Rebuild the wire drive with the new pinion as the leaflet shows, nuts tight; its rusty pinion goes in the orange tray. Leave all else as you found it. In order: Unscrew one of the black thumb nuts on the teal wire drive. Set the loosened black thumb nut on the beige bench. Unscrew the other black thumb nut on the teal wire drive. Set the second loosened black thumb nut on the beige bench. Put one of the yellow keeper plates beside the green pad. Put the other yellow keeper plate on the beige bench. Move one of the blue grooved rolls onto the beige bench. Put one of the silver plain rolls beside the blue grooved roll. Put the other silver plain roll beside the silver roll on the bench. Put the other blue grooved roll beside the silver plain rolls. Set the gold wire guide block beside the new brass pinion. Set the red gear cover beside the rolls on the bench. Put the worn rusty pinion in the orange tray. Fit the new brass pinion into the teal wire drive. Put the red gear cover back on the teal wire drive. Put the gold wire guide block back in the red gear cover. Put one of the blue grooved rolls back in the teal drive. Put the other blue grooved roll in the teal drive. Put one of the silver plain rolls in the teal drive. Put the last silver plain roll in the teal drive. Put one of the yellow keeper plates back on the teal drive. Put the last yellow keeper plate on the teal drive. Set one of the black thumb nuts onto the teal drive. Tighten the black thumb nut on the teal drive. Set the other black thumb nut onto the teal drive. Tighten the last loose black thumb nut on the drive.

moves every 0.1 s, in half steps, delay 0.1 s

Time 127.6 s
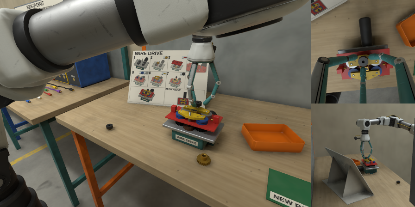C525 R534563383500600500521500402034t500476699i520511700m480511699e517489295

R498496500500636498500e500500500
R496496499500636500500
R496498499500636500500
R498496500500636500500
R498496501500636500500e500496502
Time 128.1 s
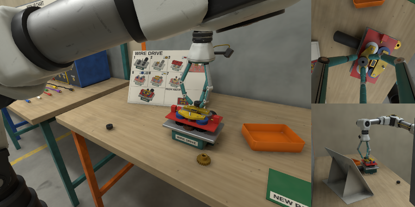C525 R534563383500600500424500435034t500476699i520511700m480511699e516487295

R496496501500638500500
R496498499500638500500
R496498499500636500500e498494500
R496496499500636500500
R498498500500636500500t500502500i497499500m502499500e500498502
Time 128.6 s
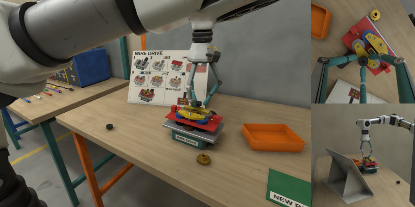C525 R534563383500600500407500537034t500476699i520511700m480511699e516485295

R498498500500636500500t500504500i495498500m504498500
R498496500500628500500t500504500
R496496499500586500500t500504500i496497500m504498500
R496496499500532500500t500504500i500500499m504498500
R498498500500462500500t500501500i497499499m501499500e504512499
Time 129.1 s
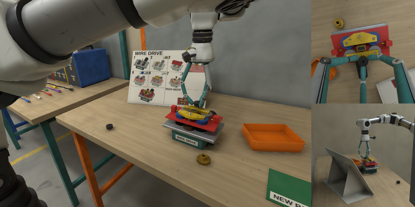C525 R534563383500600500478500598026t500480699i517509700m484510699e515482296

R498498500500408500500t500506498i491496497m507495497
R496498499500374500500t500509496i486492495m511493495
R496496499500364500500t500510496i487491495m512494495e504516499
R496496499500362498500t500509497i487490495m513494495
R498496500500364498500t500511497i486489495m515494495
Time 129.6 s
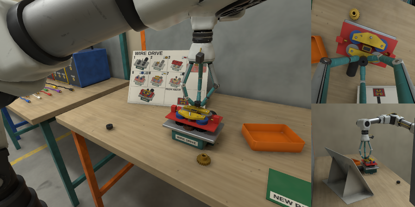C525 R534563383500600500424500565023t500482698i515510699m484508699e515484295

R498494500500364498500t500512497i484488494m517493494e504512501
R498496500500362500500i484487494
R498496500500362500500
R496496499500362500500e503512497
R496496499500364500500
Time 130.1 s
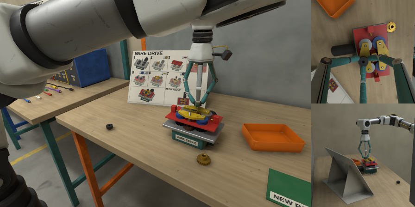C525 R534563383500600500407500463022t500483698i515510699m485509699e516486295

R498496500500362500500
R498496500500362498500e502510499
R498496500500362498500
R498496500500364500500i485487493m518493494e504518499
R498496500500364500500
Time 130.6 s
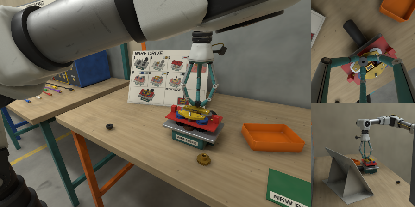C525 R534563383500600500489500401022t500483699i515509699m485508699e516488295

R498496500500362500500
R498496500500362500500
R498496500500362500500
R498496501500364500500e502510499
R498496501500364500500
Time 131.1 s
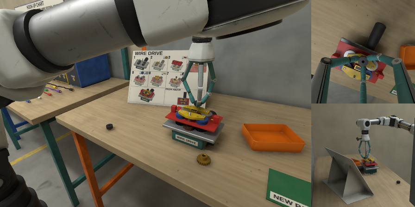C525 R534563383500600500582500443022t500482699i516508699m486509699e517489295

R498496501500362500500
R498496500500362500500e502512499
R496496501500362500500
R496498499500364500500
R496496501500372500500t500512496m515493495
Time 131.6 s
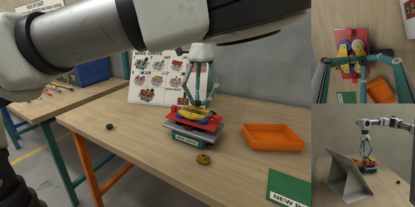C525 R534563383500600500589500546022t500482699i516508699m487509699e517491295

R496492501500410500500
R496488501
Ri482490493m515492494
R496492499
hold
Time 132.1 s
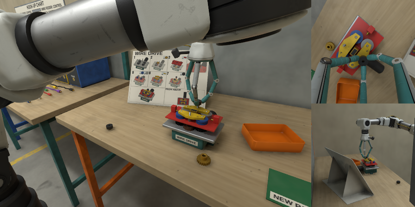C525 R534562383500600500546500589022t500482699i516508699m487509699e517490295

hold
hold
R496488499
R496476499e501504502
R489464495
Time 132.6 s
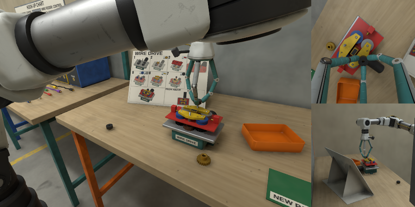C525 R534561383500600500546500589022t500482699i516508699m486509699e517490295

R478462489
R456468475m514491494
R434478464
R416498454
R406514447
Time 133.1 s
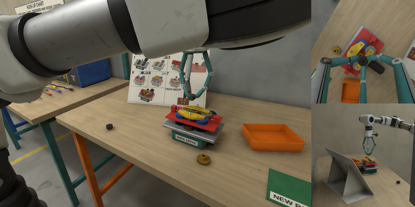C525 R526555378501600500546499589022t500482699i516509699m486509699e516491291

R402532444
R402544444
R407556448
R412566453
R423576459
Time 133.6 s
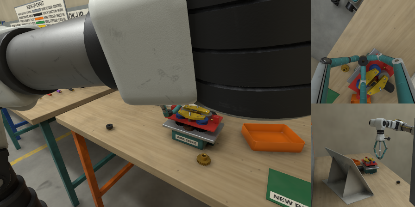C525 R505564365501600501546499589022t500482699i516509699m486509699e514500278

R436582465
R454578475
R469570483
R481554492
R491538496
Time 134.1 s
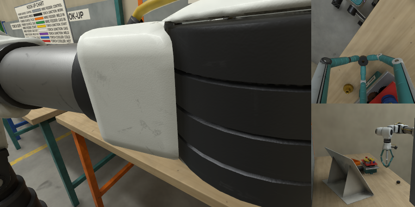C525 R494582359501600500546500589022t500482699i516509699m486508699e512508272

R494520499
hold
R498500500
hold
hold
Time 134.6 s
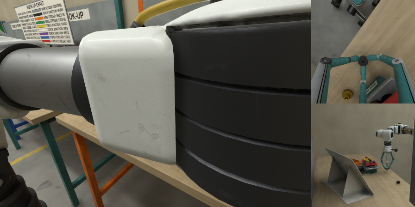C525 R493586359500600500546500589022t500482699i516509699m486508699e512509272

hold
Rm515493494
R498496501
hold
hold
hold
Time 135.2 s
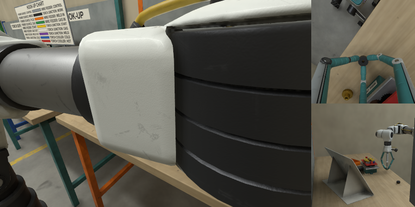C525 R493586359500600500546500589022t500483699i516509699m486509698e512509272

R496506499
R496516499
R496522499
R496524501
R498520501
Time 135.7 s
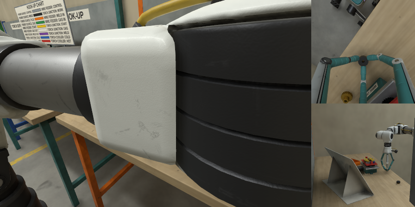C525 R493589359500600500546500589022t500483699i516509699m486509698e512509272

R498516500t500509497i487492495m511494496
R498506500t500503499i496497499m504498499
Rt500499500i501500500m499500500
Rt500499500i501501500m499501500
Rt500498500i501501500m499501500
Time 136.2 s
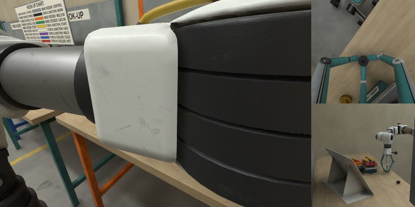C525 R493592359500600500546500589025t500481699i517509699m485510699e512509273

Rt500498500i502501500m498501500
Rt500496500i503501500m497502500
Rt500497500i503502500m497502500
R496496499m497501500
R496486499t500499501m497501501
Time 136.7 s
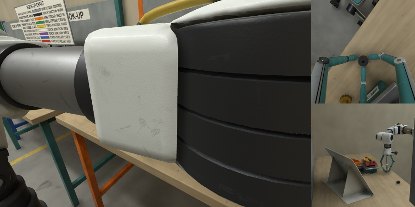C525 R493592359500600500546500589034t500477699i521512700m481512699e512509273

R498476500t500496501i503502500m496502501
R498462501t500491500i507504500m492504500
R500452502t500490500i509505500m491505500
R505434503t500493500
R513418507500502500500
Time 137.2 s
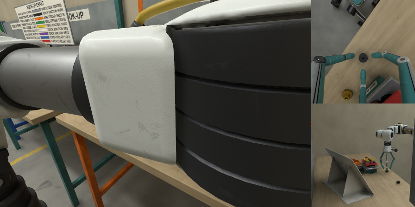C525 R493585359500600500546500589054t500467699i529516700m472517699e512509272

R528404513500504500500
R545400519498506500500m499500500e507478514
R566408526498508500500e510474521
R579420531500510500500
R590440535500510500500
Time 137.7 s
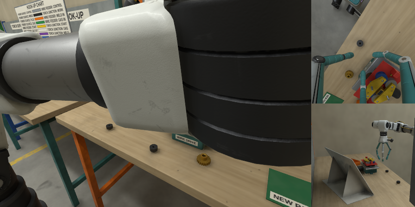C525 R504565363500600500550500587058t500465699i531517700m470517700e513504275

R594458536500510498500
R586478535499510498500
R574494527500508498500
R551508518500506498500
R530514511
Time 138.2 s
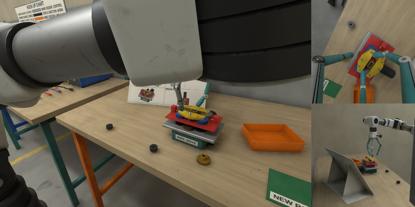C525 R523558370499600500556501583058t500465699i531517700m469517700e515496282

R513512505500502498500
hold
hold
hold
hold
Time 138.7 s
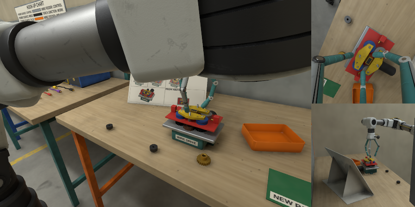C525 R526560371500600500557500582058t500465699i531517700m469517700e515496284

R496508501
R496520501
R496530499
R498532500e503522497
R498528500e501518494
R498522500
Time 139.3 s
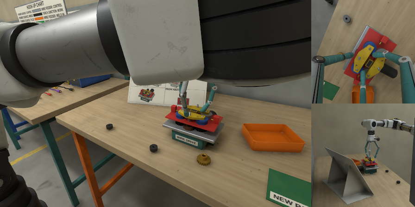C525 R526565372500600500557500582058t500465699i531517700m469517700e515497284

hold
R496502499
Ri500501500
Rt500503500i498499500m503499500
Rt500505500i496498500m504498500
Rt500505500
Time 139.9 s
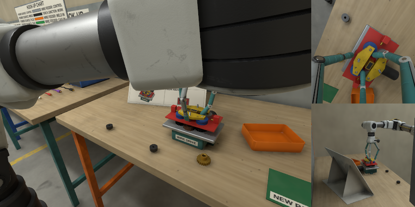C525 R526568372500600500557500582057t500466699i530517699m469517699e515498283

Rt500505500i496498500m504498500
Rt500505500i496498500m504498500
Rt500505500m500501500
Rt500502500i498499500m503499500
Rt500506498i494496498m508496498
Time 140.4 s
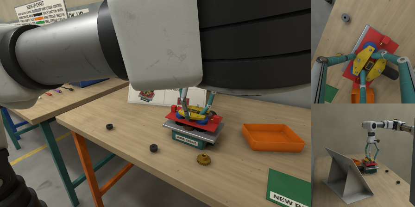C525 R526568372500600500557500582047t500473700i526515699m472516699e515498283

Rt500507498i492495498m510495498
Rt500508498i492495498m510494498
Rt500508498i493495499
Rt500509498i495495499m502496500
Rt500508498m502495500
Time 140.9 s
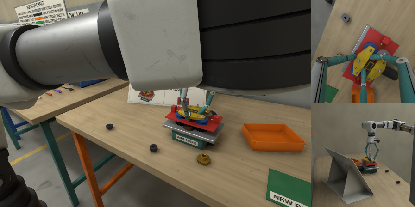C525 R526568372500600500557500582038t500474699i521514698m479514698e515498283

Ri497494499
hold
R498492500
R498484500i498493499m501494499
R498474500
R496464499500502500500
R499454494500508500500
R506446485500520500500
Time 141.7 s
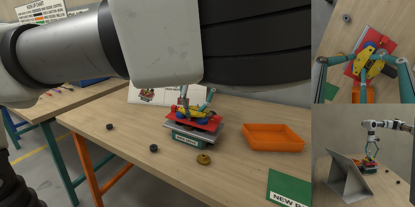C525 R526565372500600500558500582038t500474699i521513698m479513698e515497283

R520452466500544500500
R534468442500570500500i499493499m500494499
R548490419500590500500
R557510405500602500500
R561528399498604500500
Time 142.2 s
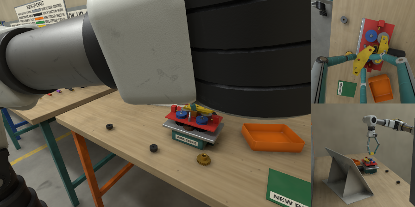C525 R532557362500600500585500553038t500473699i521513698m478513698e513501277

R560542401498600500500
R557554406498594500500
R553564412499590498500e470562452
R547574421499582498500
R541582431499570498500
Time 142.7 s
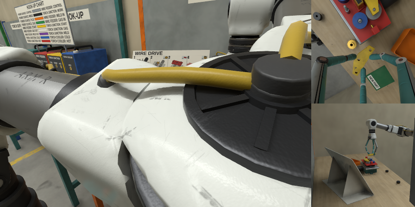C525 R547567341500600501598501478039t500473699i521513698m478513698e507517264

R530582450498552500500
R518574467498532500500
R508558483499516498500
R502542492500506498500
R499522498
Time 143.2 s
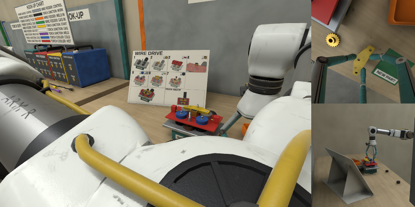C525 R554585330500600499582500443039t500473699i521513698m478513698e502525258

hold
hold
Rm499494499
R496496499
hold
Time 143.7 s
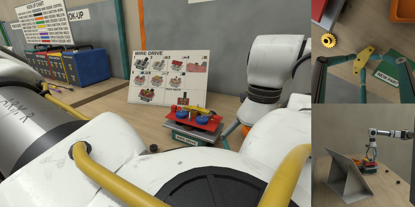C525 R554588329500600500582500442039t500473699i521513698m478513698e502526258

hold
hold
R496496499
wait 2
R498508500
R499520498
R499526498
R499522498t500507499i499495500m500496500
